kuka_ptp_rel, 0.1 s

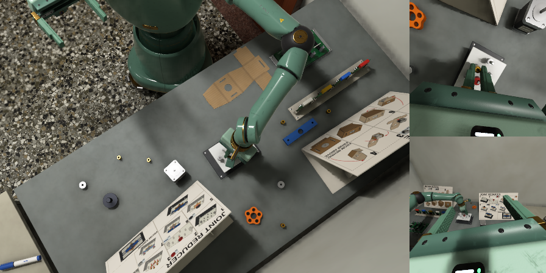R joints 112 44 -49 135 -131 70 20, 440 -32 520, 60 78 -14, 79 -57 22, 110. L joints 102 62 -98 87 -109 74 -27, 603 378 91, 24 -16 -96, -51 -86 1, 13. Torso joints 202. Base. Camera 806 327 1241, -22 -4 -98, -18 98 0

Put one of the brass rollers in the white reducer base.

L: PTP_REL {A1 -0.35, A2 -0.21, A3 0.02, A4 -0.34, A5 0.06, A6 -0.36, A7 -0.01}
L: GRIP(0.0)
